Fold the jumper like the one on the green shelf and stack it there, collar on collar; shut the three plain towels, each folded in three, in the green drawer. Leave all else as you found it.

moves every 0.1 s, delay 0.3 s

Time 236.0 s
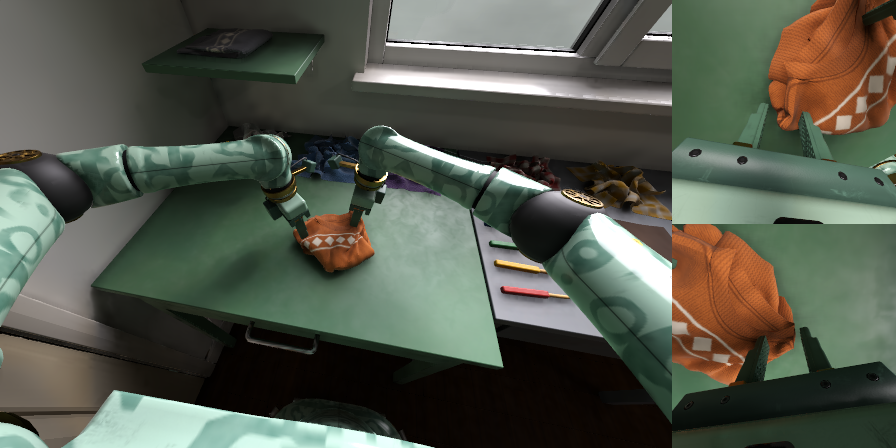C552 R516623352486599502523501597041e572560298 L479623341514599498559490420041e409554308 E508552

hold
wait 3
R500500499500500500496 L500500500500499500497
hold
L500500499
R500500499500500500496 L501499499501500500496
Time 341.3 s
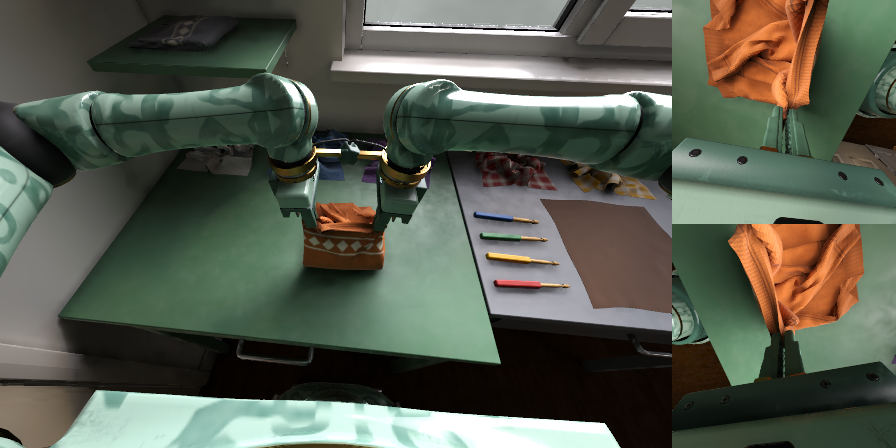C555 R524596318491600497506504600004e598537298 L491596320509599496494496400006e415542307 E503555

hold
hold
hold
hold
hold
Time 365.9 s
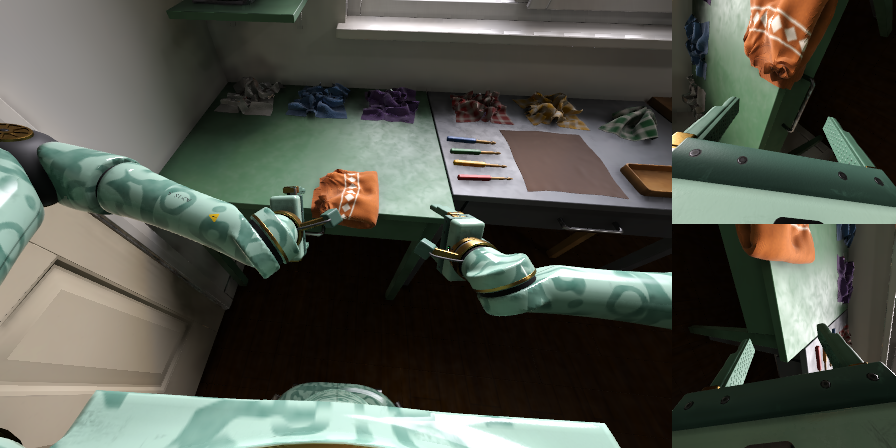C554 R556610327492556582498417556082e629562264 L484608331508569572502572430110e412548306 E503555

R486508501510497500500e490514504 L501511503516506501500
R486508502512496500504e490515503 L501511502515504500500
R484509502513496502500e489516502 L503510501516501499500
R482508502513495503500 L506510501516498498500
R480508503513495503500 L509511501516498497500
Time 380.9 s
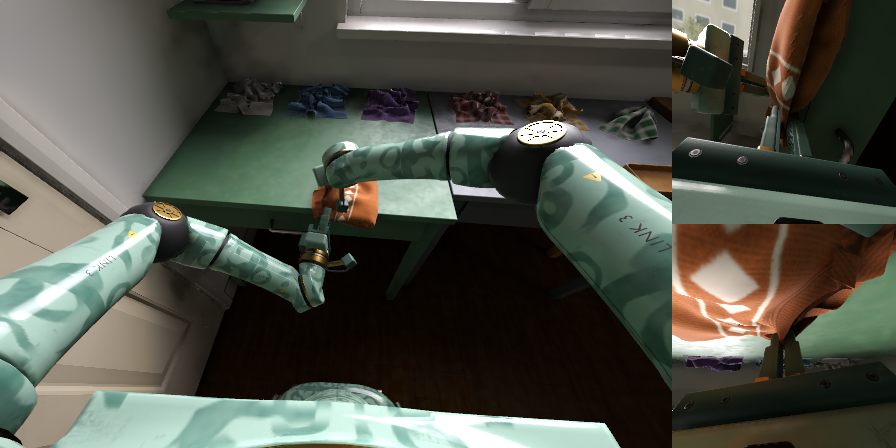C554 R501619379488573567406514469005e561547307 L497626350520500598500600500010e434576302 E503555

hold
hold
hold
R501498500 L501497499
R501496500 L501494499
R502494500 L502491500
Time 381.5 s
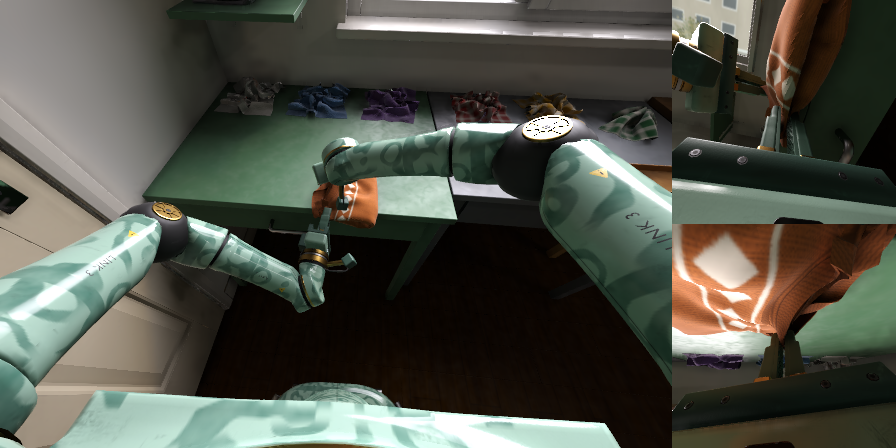C554 R501618379488573567406514469005e562545307 L497626350520500598500600500010e434576302 E503555

R503493499 L503489499500500499500
R503492499 L503488499
R502492499 L502488499
R502492500 L502488499
R503492500 L503488499
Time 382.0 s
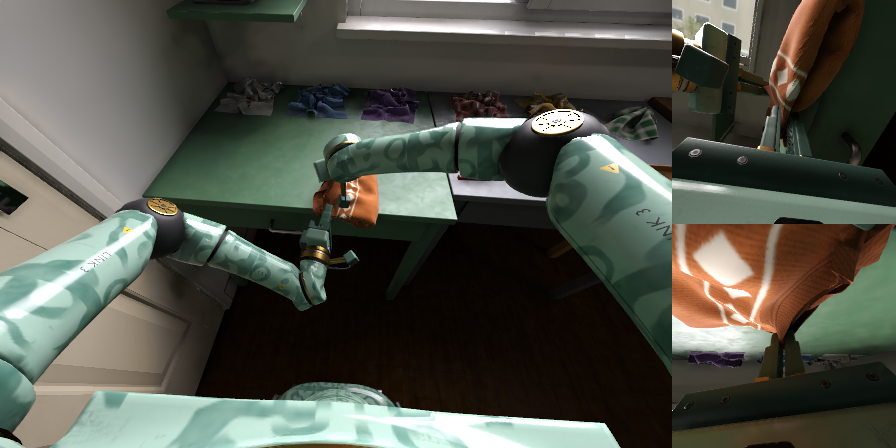C555 R502615379489573567406514469005e563544307 L498622350520500598500600500010e433575303 E503555

R503492499 L503488499
R503493499 L503488499e501493504
R502494499 L502490500
R501495499 L502492500
hold
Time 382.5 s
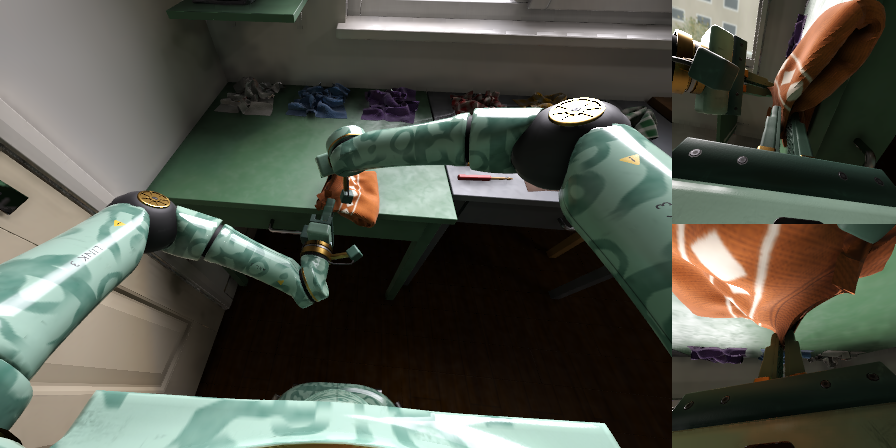C554 R503611379489573567406514469005e565541307 L500616350520500598500600500010e432572304 E503555

hold
hold
R503496500 L503496499
R506492499500500501500 L506491498
R510487499500500502500 L510486498499500500500
R512485499500500502500 L513483499498501500500
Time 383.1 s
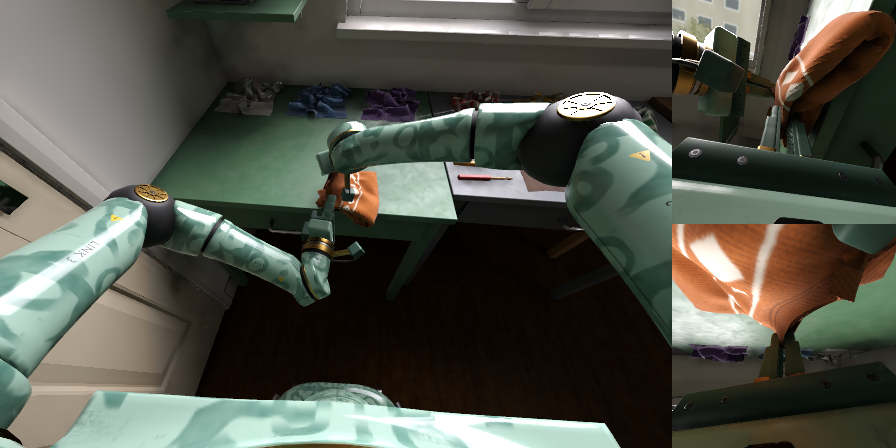C555 R504610379489573567406514469005e566540307 L500613350520500598500600500010e432570305 E503555

R513483500501500502500 L514481499
R513484499501499502500 L514482499499501500500
R514484499500499502500 L514482499499501500500e508489505
R515484499500500502500 L515482499498501501500
R516484500 L516483499
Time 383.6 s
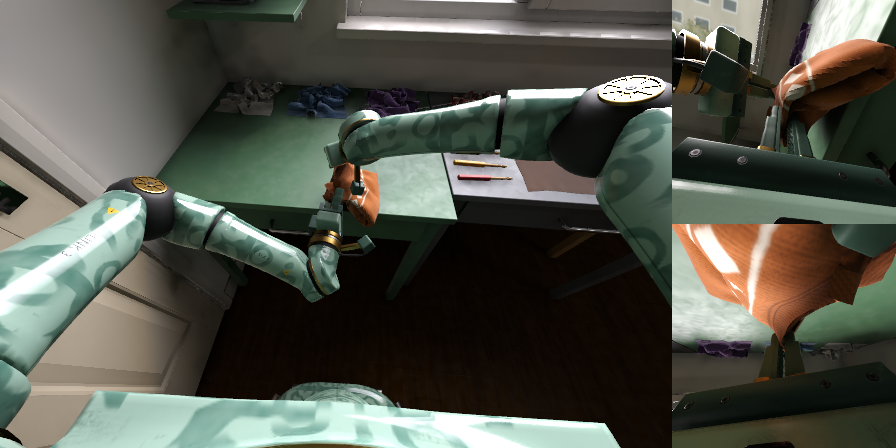C555 R509603379487573567406511469005e573535307 L506606350521502598500600497010e434567306 E503555

R517485500500500501500 L517484499498501500500
R518486499 L518485499498502500500
R518485500e515487494 L519485499498502500500
R517485500 L517484500498501500500
R516485500 L516484500498502500500
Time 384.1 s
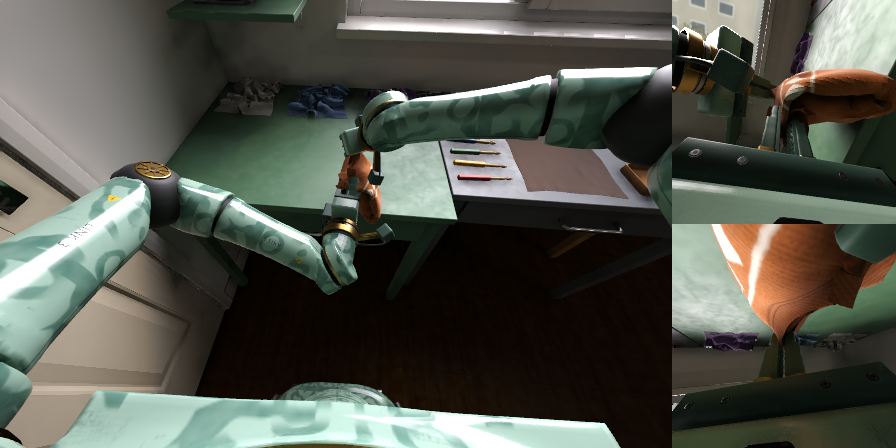C555 R517595379484572568406509468005e583530305 L514598350522506597499600494010e438562309 E503555

R514484501 L513483500498502500500e508486505
R512482502 L511481501
R511480502 L509479502499501500500
R510479503 L508479502498501500500
R509479503 L507478503
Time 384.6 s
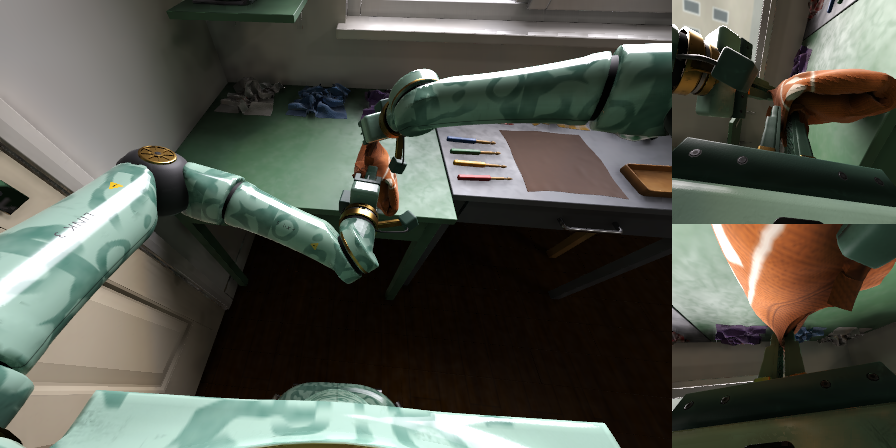C555 R526587379484572567406508468005e591523301 L523588350525510596498599490010e444555311 E503555

R508479503 L506479504499500501500e503484502
R505482503 L504481503499501501500e501484502
R503485502 L502486502499501500500e499488502
R501493501 L500493501
hold
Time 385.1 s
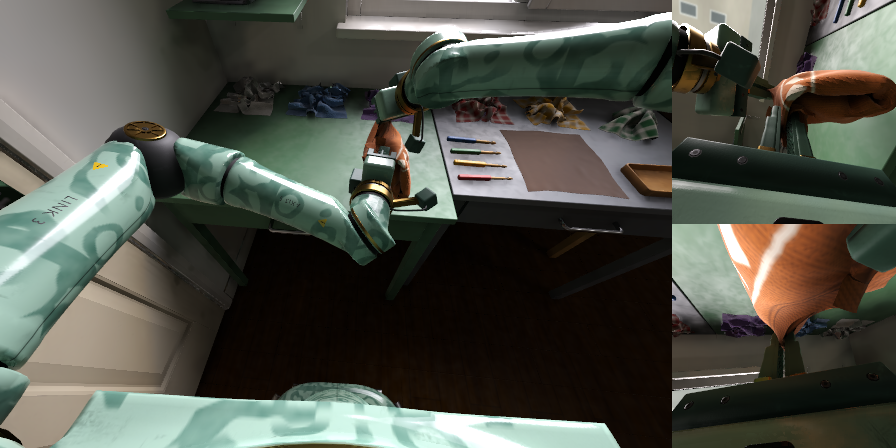C555 R531577381484572567406509468005e594519299 L527579352526513596497599488010e445549312 E503555

hold
hold
L500499499
R500499499
hold
hold
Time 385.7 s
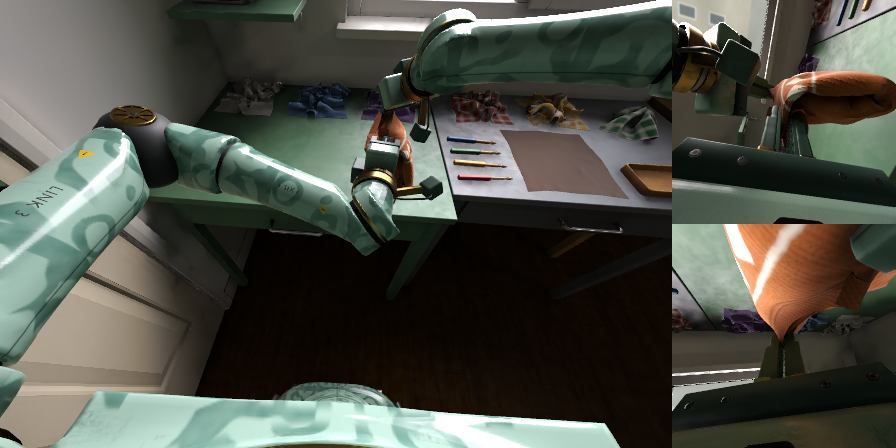C554 R532573382484572567406508468005e594517298 L528575353527513595496599487010e445546313 E503555

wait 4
R500495499501500500500e501501499 L500495499e495514496
R500487499e503502498 L500487499e490530489
R500479498e503500496 L498479499e489533482
R500473498e502497495 L498474499501500499500e493529477
R500473499501500500500e500494495 L498474499e497521476
R500478500e498493496 L499477499e501513478
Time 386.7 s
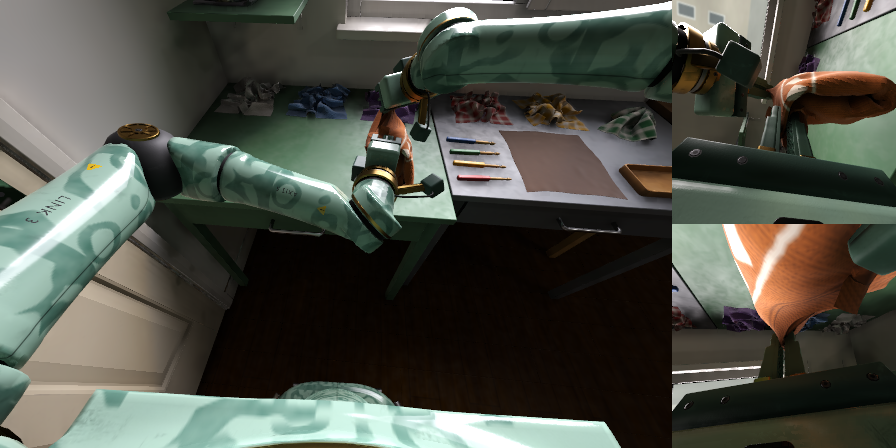C555 R532572382484572568406509468005e595519298 L528574354526514595496599486010e443554311 E503555

R500481500e498494496 L499481500501500500500e503508479
R500481500e497495496 L499481500e505507478
R501482500e497496496 L499482500e507509474
R501489500e496499497 L499489500e508510472
R500496500500500500500e497505499 L499496500500500500500e509515476
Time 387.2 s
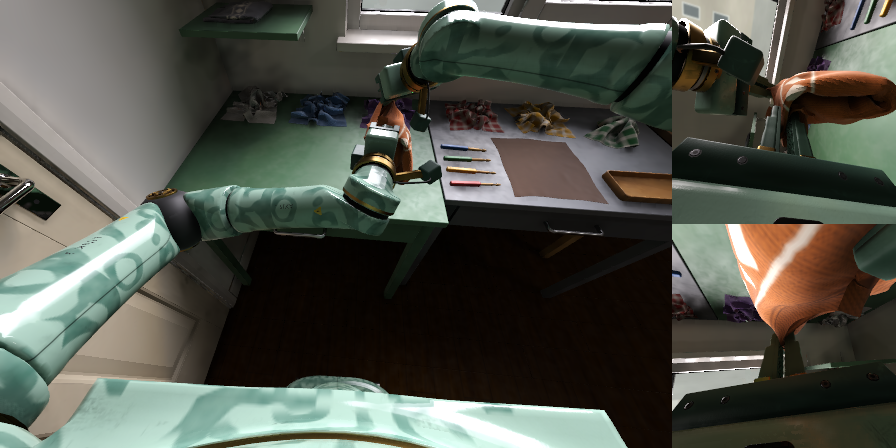C555 R532571387484571568406509468005e595527301 L528573359527513595496599487010e442575305 E503555

R500500500e498507500 L499500500e506512486
L500501500e503506496
R500498500 L500498500500499499500
hold
hold
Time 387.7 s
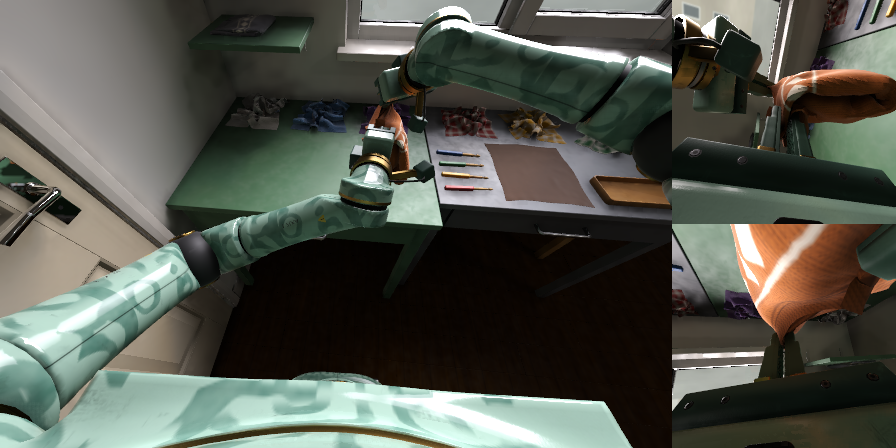C555 R533574391484572568406509468005e594536303 L528576362527514595496599487010e446588296 E503555

hold
R504494501500501500500 L503495501500501500500
R508489502500502500500 L506489502500503500500
R513483503500503501500 L510483504499504500500
R516480505501503501500 L513479505499504500500
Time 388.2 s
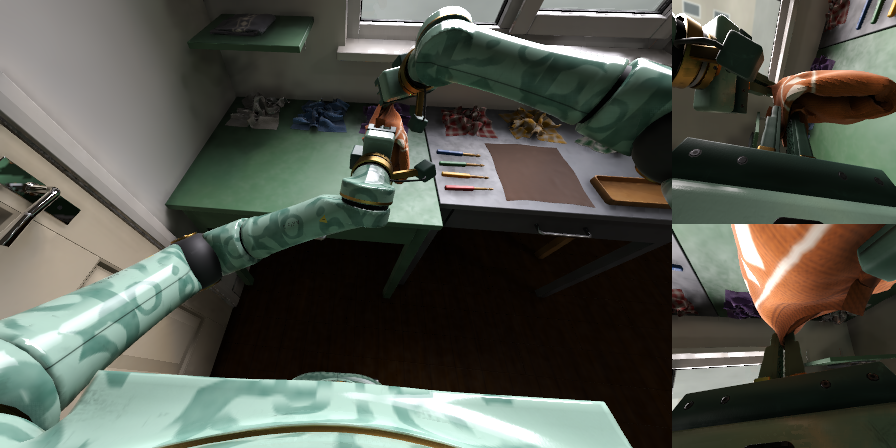C554 R533574391484571568406509468005e594536303 L528576362526514596497599487010e446588296 E503555

R518478505501503500500 L515477506499505500500
R519476505501504500500 L514477507499505500500
R518477505501504501500 L513477506499505501500
R519477506501504500500 L514477506499505501500
R519477505501504500500 L514477506499505500500e506479512
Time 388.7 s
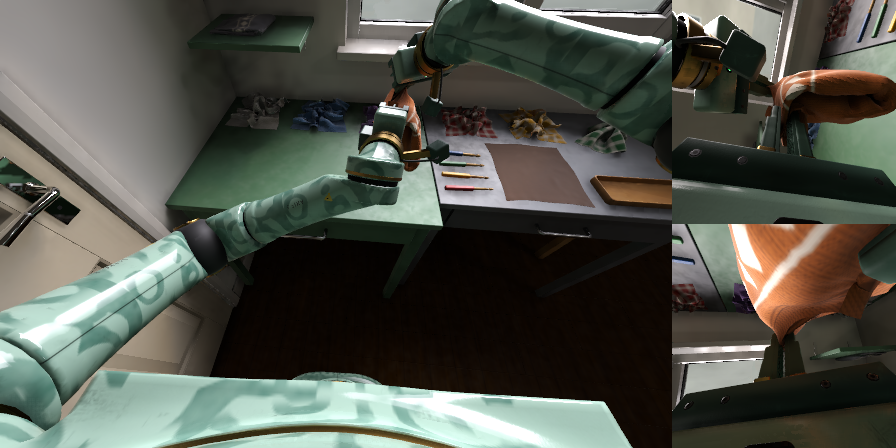C555 R540565393487571569404509473005e596532302 L534567365532515594495599486010e450583300 E503555

R518477505501504500500 L514477506499505500500e506478511
R518478505501504500500 L514478506499506500500
R518477505501504501500 L513478506499505500500
R518477504501504501500 L513478506499505500500
R518477504501504500500 L514477506498505501500
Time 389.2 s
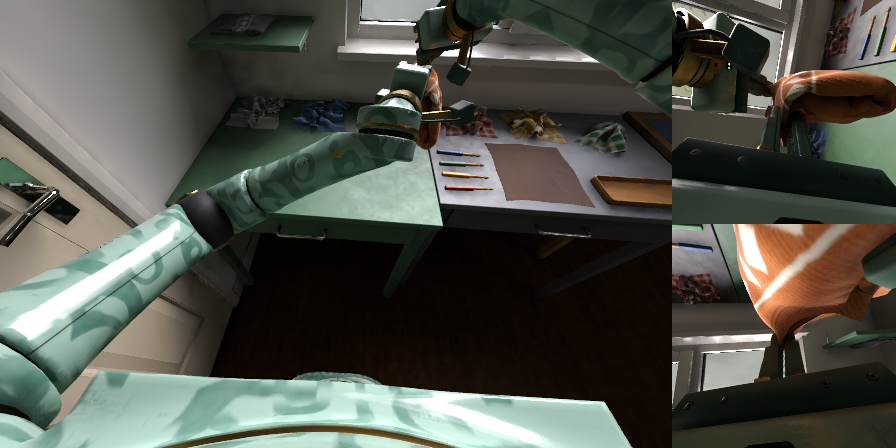C555 R550553396491570571402508480005e598527300 L541555369540517590493599485010e454572306 E503555

R519477504501504500500 L514477506498505501500
R519477504501504500500 L514477505499505500500
R518478504501504500500 L513478505499505500500
R518477505501504500500 L513477506499505500500
R518477504502504500500 L514477506499505500500
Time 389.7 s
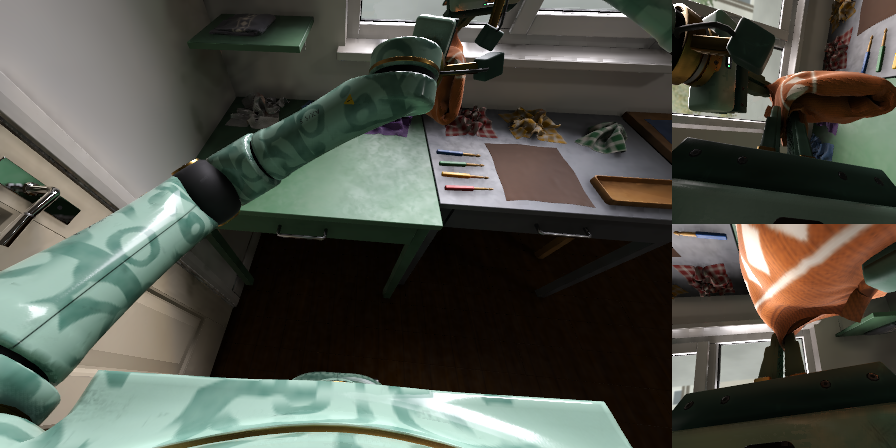C555 R560541399496569573401508487005e599522299 L549543373548520585490598483009e459561310 E503555

R518477504502504501500 L514477506499505501500
R519477504501504501500 L514477505499505501500
R518477504501504500500 L513477505499505500500
R518477504501504500500 L513478505499505500500
R517478503501504500500 L513479505499505500500
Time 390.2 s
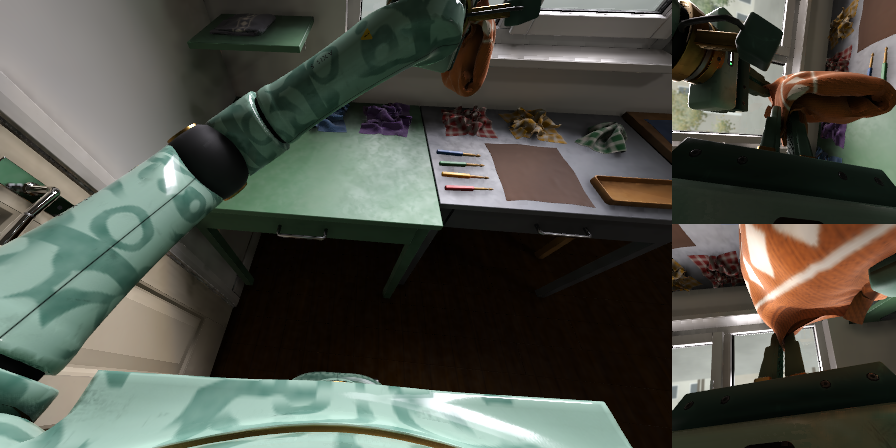C554 R571529402500567574400507494005e597517299 L557530378556522580487598482009e465546311 E503555

R515481502501504500500 L511483504499504500500
R510486502 L508487503499503500500
R505493501501501500500 L503493501
L500497500
hold
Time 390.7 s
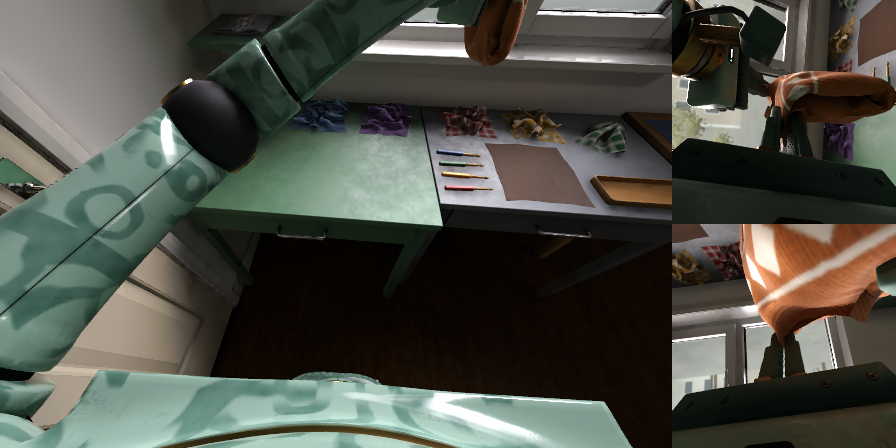C554 R579519404505566575400507500005e593512299 L564521381562523575486597482009e470537310 E503555

L500499499500500501500
hold
hold
hold
hold
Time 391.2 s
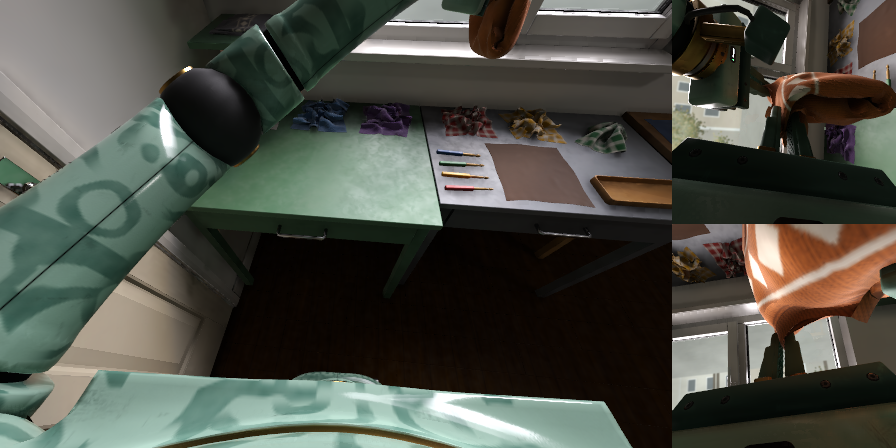C555 R580517405505566575400507501005e592512299 L565519381563524574485597481009e472535310 E503555

Le505508498
L499500500e511515496
Re500496500 Le513518494
Le515516492
Le515515491
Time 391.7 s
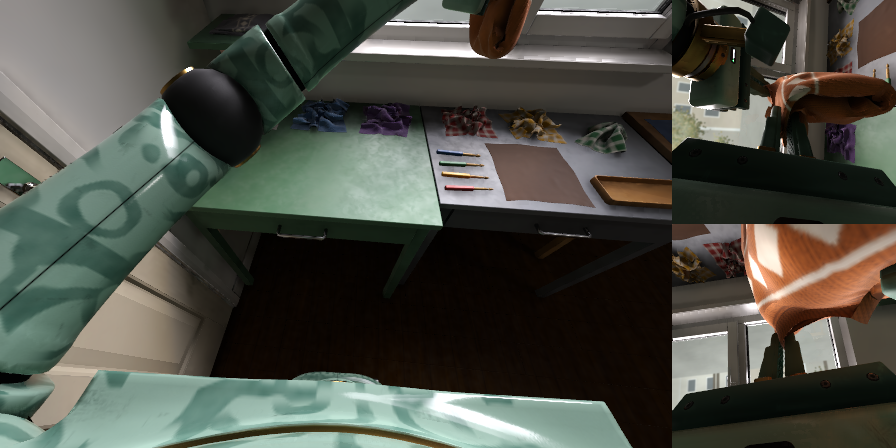C554 R580517405505566575400507501005e592512299 L565519381563524574485597482009e473536309 E503555

L499500499
Le505505497
hold
L500499499
R500499499
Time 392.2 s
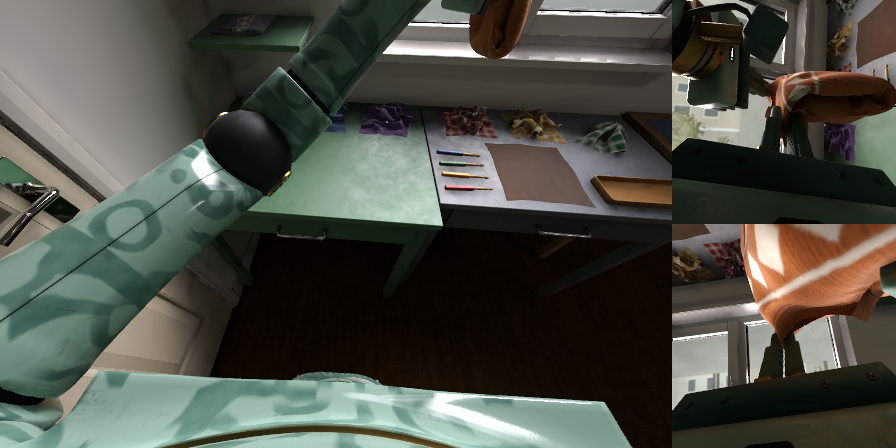C554 R580517405505566575400507501005e592511299 L564519381563524574484597482009e479543306 E503555

hold
hold
hold
hold
hold
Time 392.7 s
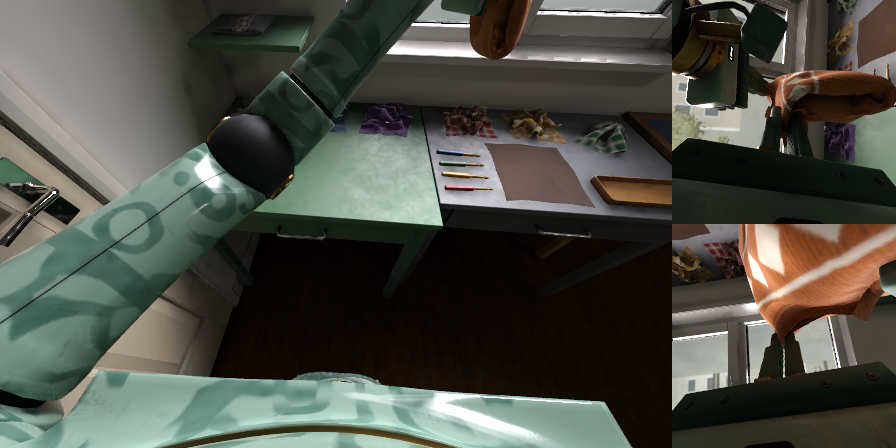C555 R580517405505566575400507501005e592511299 L565519381563524574485597482009e480544305 E503555

hold
hold
hold
hold
hold
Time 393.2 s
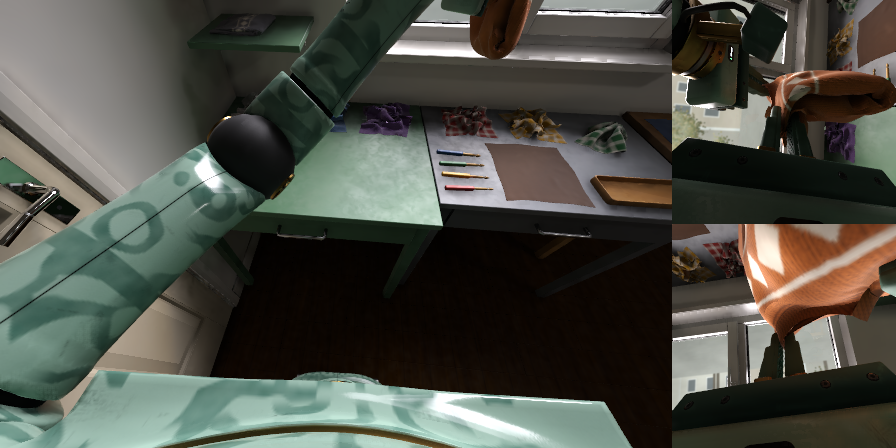C555 R580517405505566575400507501005e592511299 L565519381563524574485597482009e480544305 E503555

hold
E498495
E488473
E473442
E459411
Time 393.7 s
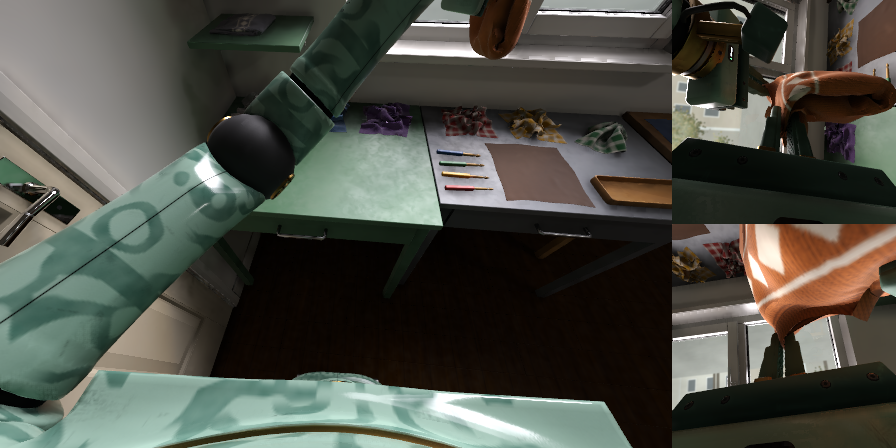C555 R580517405505566575400507501005e592511299 L564519381563524574485597482009e480544305 E503555

E452395
E455400
E467426
hold
hold
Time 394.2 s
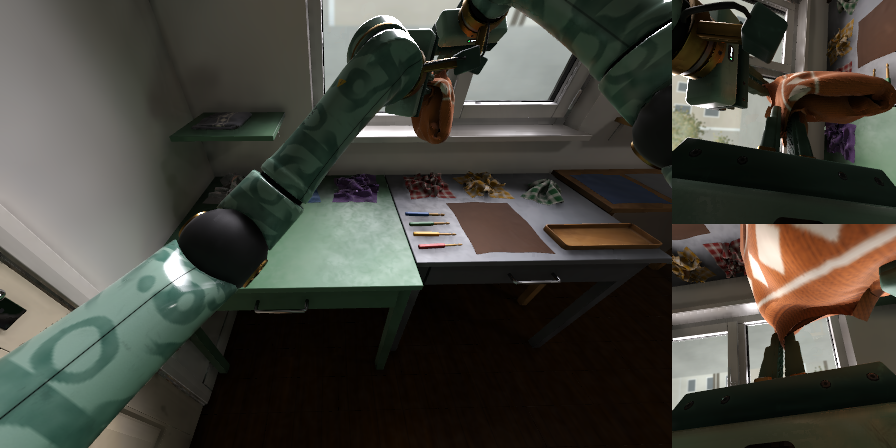C536 R555522410494566575401507486005e582516307 L543524385551524582488597480009e470549298 E495537

hold
hold
hold
hold
hold
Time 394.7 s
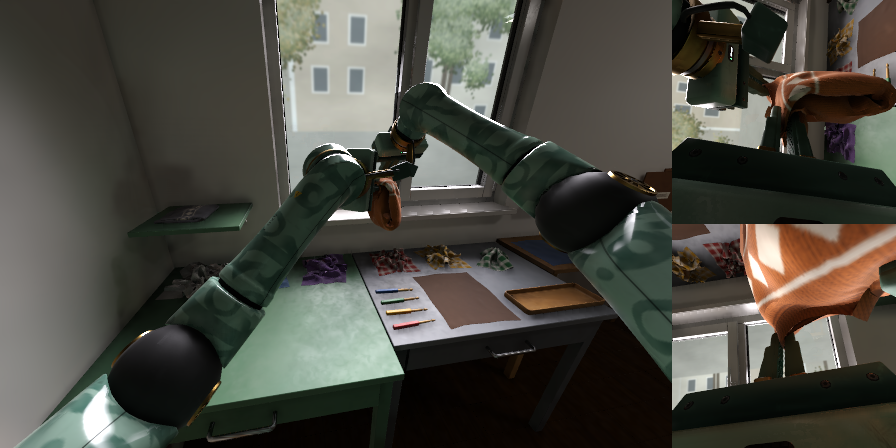C522 R534527413486566574403507475005e573521314 L525529387541524588490597478009e463554292 E488522

hold
B501500501
B503501502
B505502504
B506502505
B507502506
B509503507
B510503508
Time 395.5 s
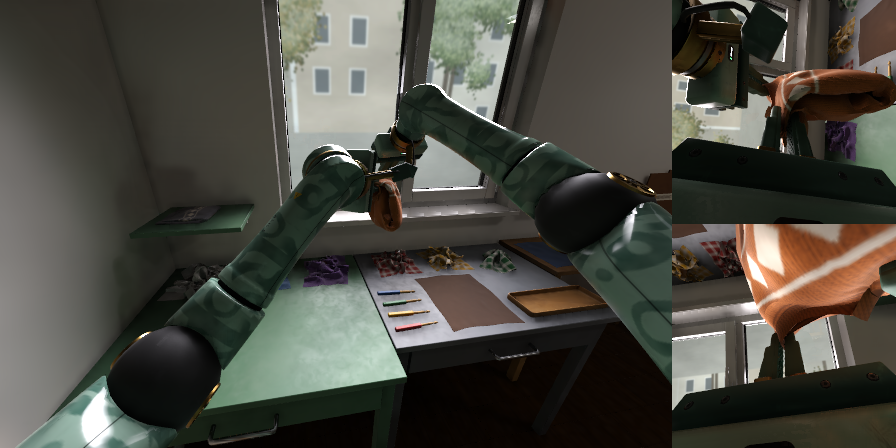C522 R534527413485566574403507475005e573521314 L525529387541524588490597478009e463554291 E488522

B512504509
B513504511
B514504512
B515505512
B517506513
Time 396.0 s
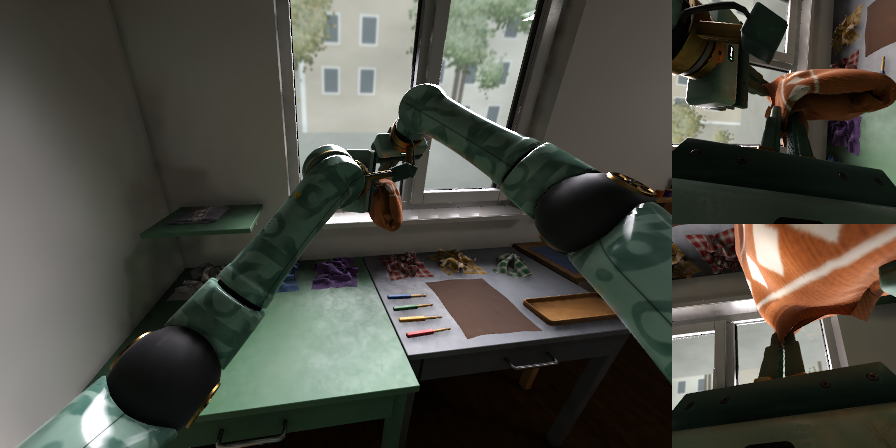C522 R534527413486566574403507475005e573521314 L525529387541524588490597478009e463554292 E488522

B518506514
B519506515
B519506516
B520506517
B521507517
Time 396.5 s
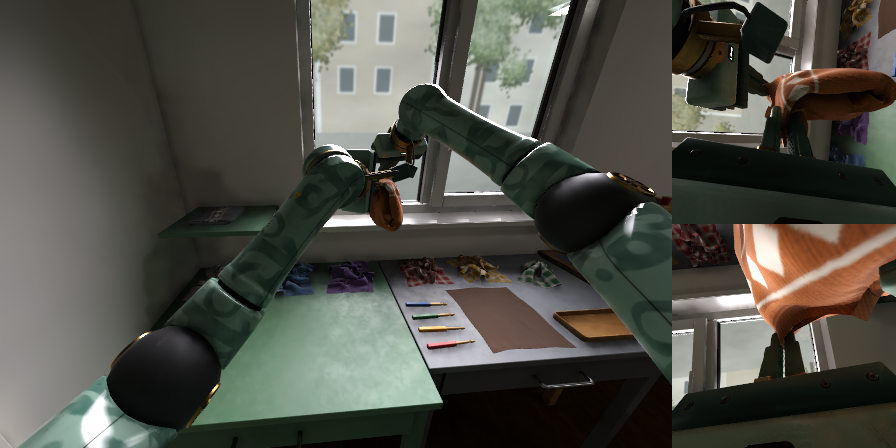C522 R534527413486566574403507475005e573521314 L525529387541524588490597478009e463554292 E488522

B522507517
B522507518
B522507519
B523508519
B524508519
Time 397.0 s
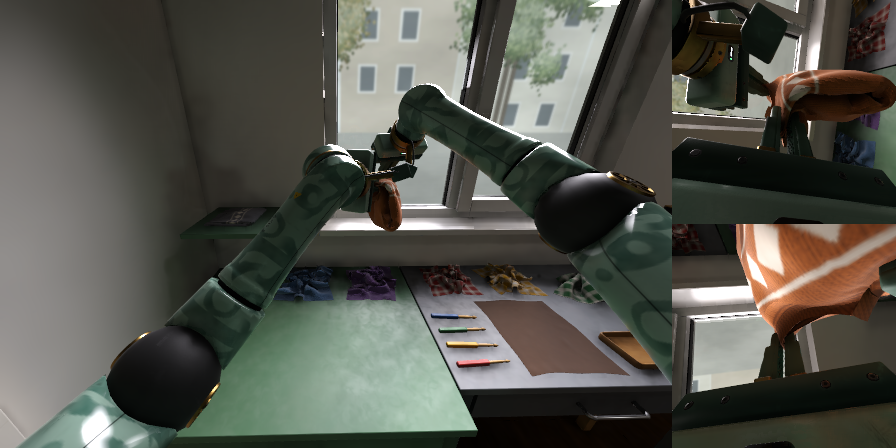C522 R534527413486566574403507475005e574521313 L525529387541524588490597478009e464554291 E488522

B523508518
B523508519
B523507519
B524507519
B523508518
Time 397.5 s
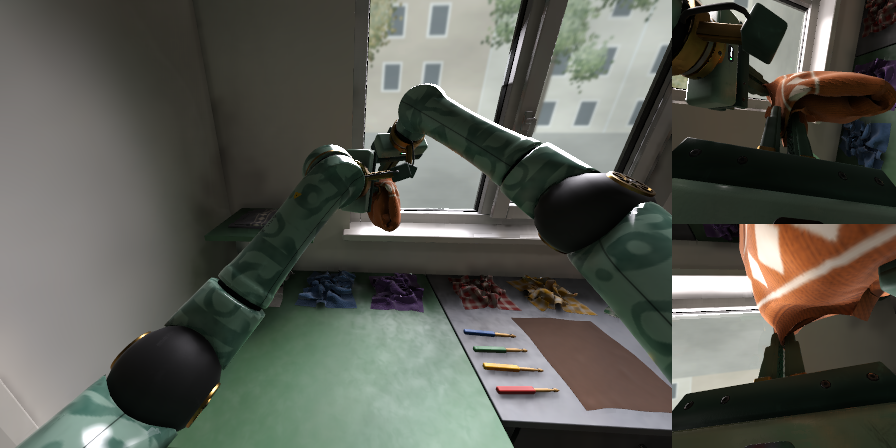C522 R534527413486566574403507475005e574521312 L525529387541524588490597478009e464554291 E488522

B523508518
B522507518
B521507518
B521507517
B520506516
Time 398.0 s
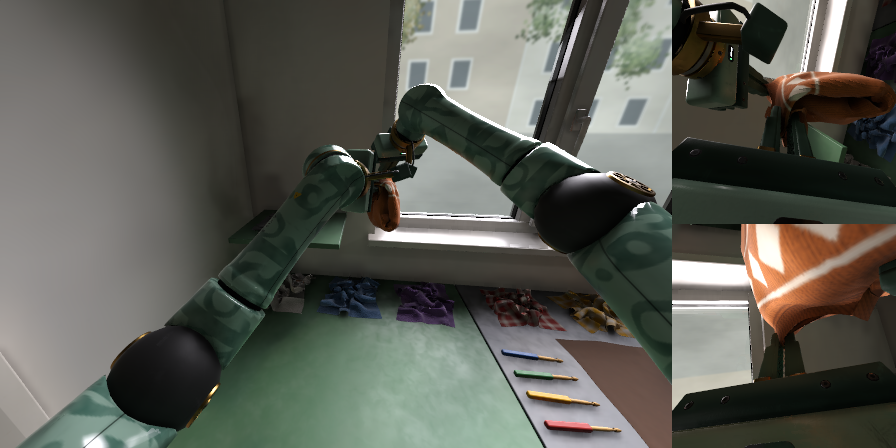C522 R534527413486566574403507475005e573521314 L525529387541524588490597478009e463554292 E488522

B519506516
B519506515
B518506514
B516505513
B515505512
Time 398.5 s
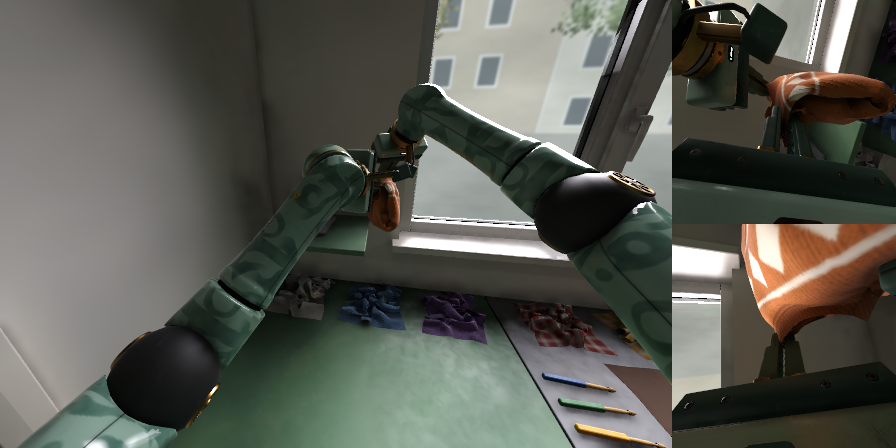C522 R534527414486566574403507476005e574521313 L525529387541524588490597478009e464554291 E488522

B514505511
B513504510
B512503510
B510503508
B509503507
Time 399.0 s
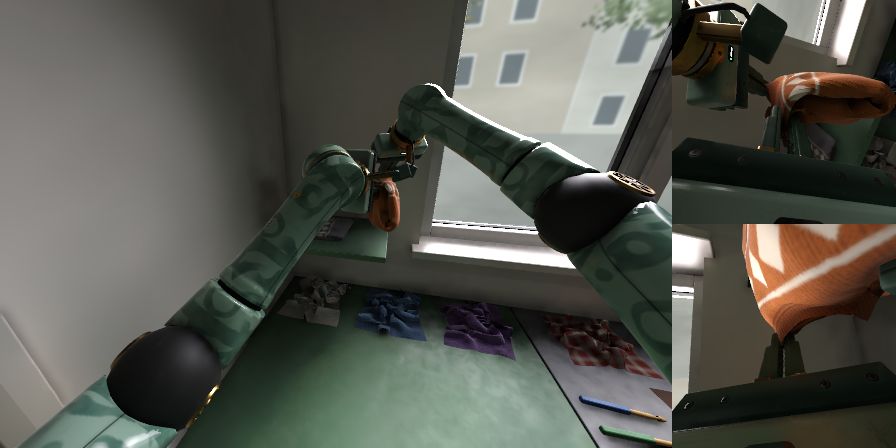C522 R534527414486566574403507476005e574521313 L525529387541524588490597478009e463554291 E488522

B507503506
B506502505
B504501504
B503501502
hold
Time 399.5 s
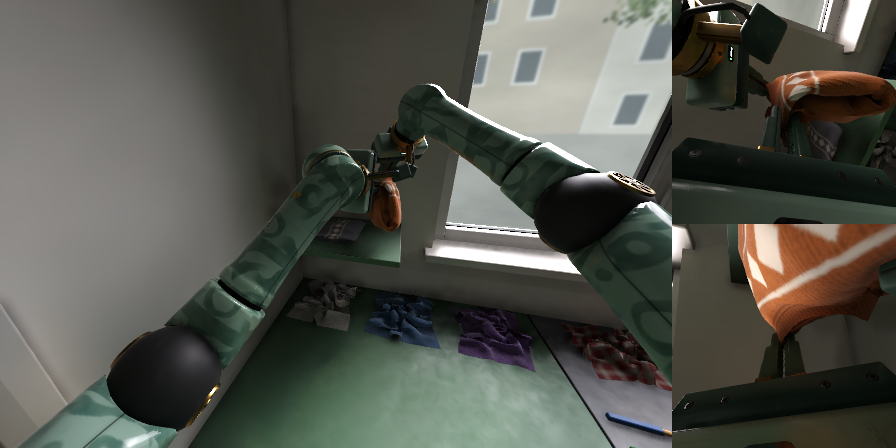C522 R534527413486566574403507476005e573521314 L525529387541524588490597478009e463554291 E488522

hold
hold
hold
hold
hold
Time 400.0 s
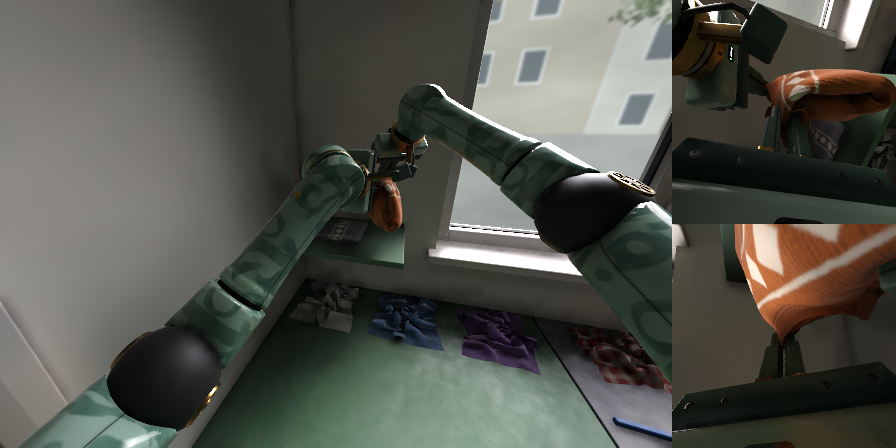C522 R534527414486566574403507476005e573521314 L525529387541524588490597478009e463554292 E488522

hold
hold
hold
hold
hold
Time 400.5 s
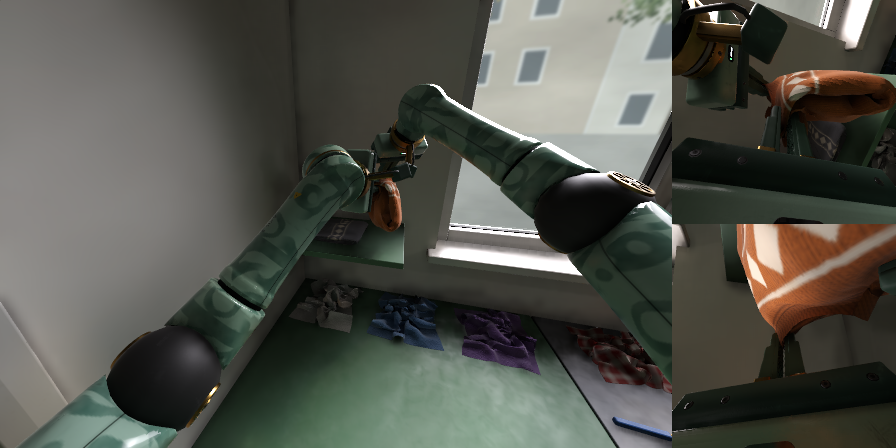C522 R534527414486566574403507476005e573521314 L525529387541524588490597478009e463554292 E488522

hold
hold
hold
hold
hold
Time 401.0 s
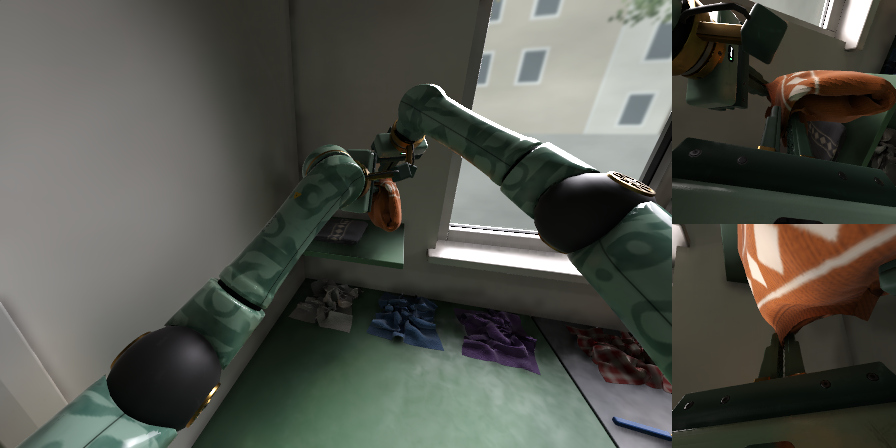C522 R534527414486566574403507476005e573521314 L525529387541524588490597478009e463554292 E488522

hold
B503500500
B506500500
B509500500
B512501500
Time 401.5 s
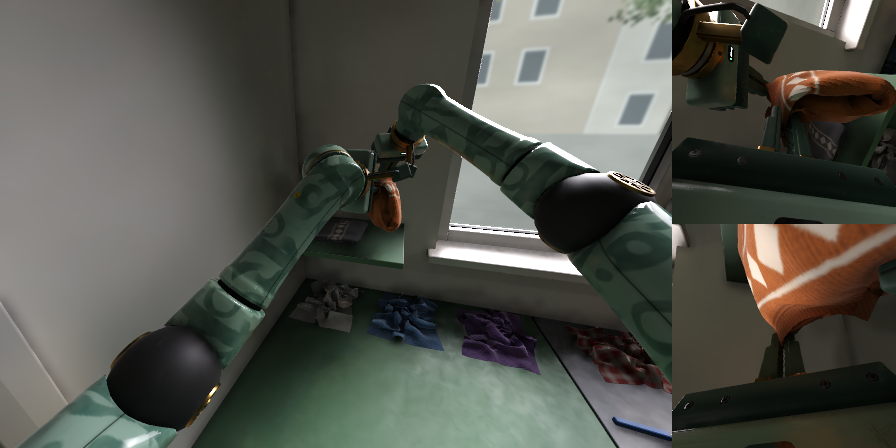C522 R534527414486566574403507476005e573521314 L525529387541524588490597478009e463554292 E488522

B514501500
B516500500
B518500500
B520501500
B521501500
